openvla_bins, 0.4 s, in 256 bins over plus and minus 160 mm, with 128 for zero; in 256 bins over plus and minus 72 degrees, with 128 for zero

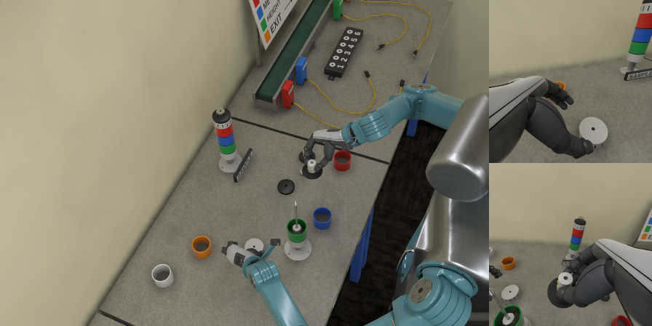R 191 2 1579, -32 80 51, -62 -58 52, 16, tips 14 31 124, 22 63 125, 4 61 125. L 10 254 1665, 28 1 96, 94 21 -28, 70, tips 15 -4 124, 21 -89 125, 4 -90 125. Base. Camera 1554, -10 -60 -79

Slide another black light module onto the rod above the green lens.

98 156 74 128 125 124 4 128 128 128 128 128 128 128 128 128 128 128 128 128 128 128 187 128 128 128 128 128 128 128 128 128 128 128 128
